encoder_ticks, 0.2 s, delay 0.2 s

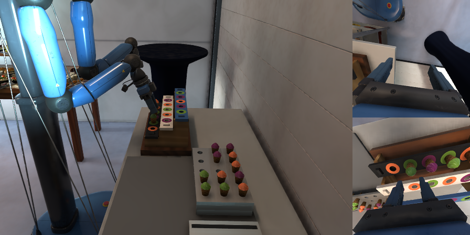R joints -36 -3 118 -13 -96 32, 427 -27 168, 39 1 -92, -1 100 0, 43. L joints 53 -9 124 7 -109 -51, 282 442 148, 15 1 -99, 0 100 1, 94. Torso joints 831. Base. Camera 540 -1088 638, -1 90 -44, 100 2 1
1642,2011,3396,1902,959,2407,43,2651,1942,3455,2127,809,1473,94,831,0,0,2048

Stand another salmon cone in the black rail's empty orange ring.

1832,2065,3428,1968,902,2227,43,2650,1941,3455,2126,809,1474,94,831,0,0,2048
